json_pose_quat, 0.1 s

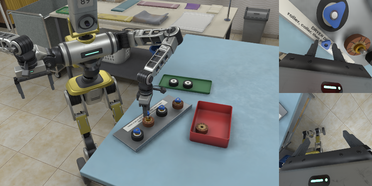R 345 -312 281, 0 0 -100, 0 -100 0, 110. L 419 153 26, 0 0 -100, 76 -65 0, 46. Base. Camera 1339 -310 891, -73 34 -59, 45 89 -5
{"right": {"position": [0.345, -0.312, 0.281], "rotation": [0.000, -1.000, 0.000, 0.000], "gripper": 0.110}, "left": {"position": [0.419, 0.153, 0.026], "rotation": [0.000, -0.910, -0.416, 0.000], "gripper": 0.046}, "base": [0.000, 0.000, 0.000]}

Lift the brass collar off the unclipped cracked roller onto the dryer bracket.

{"right": {"position": [0.345, -0.312, 0.282]}, "left": {"position": [0.423, 0.152, 0.054], "rotation": [-0.001, -0.910, -0.416, 0.000]}}
